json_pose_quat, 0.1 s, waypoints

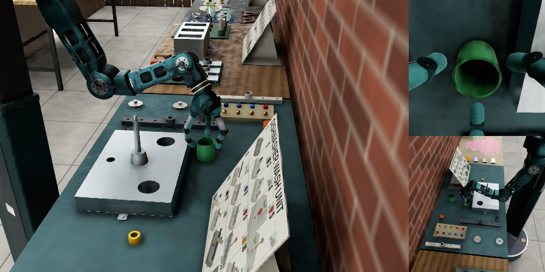R 280 -412 866, 0 0 -100, -5 100 0, 72, tips 0 -45 153, 38 22 153, -38 22 153. Base. Camera -591 -1113 1504, 68 55 -49, 63 -78 0
{"arm": {"position": [0.280, -0.412, 0.866], "rotation": [0.001, 0.027, -1.000, 0.000], "gripper": 0.072, "thumb": [0.000, -0.045, 0.153], "index": [0.038, 0.022, 0.153], "middle": [-0.038, 0.022, 0.153]}, "base": [0.000, 0.000, 0.000]}

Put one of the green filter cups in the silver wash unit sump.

{"arm": {"position": [0.280, -0.412, 0.860], "rotation": [0.001, 0.023, -1.000, 0.000], "middle": [-0.038, 0.022, 0.152]}}
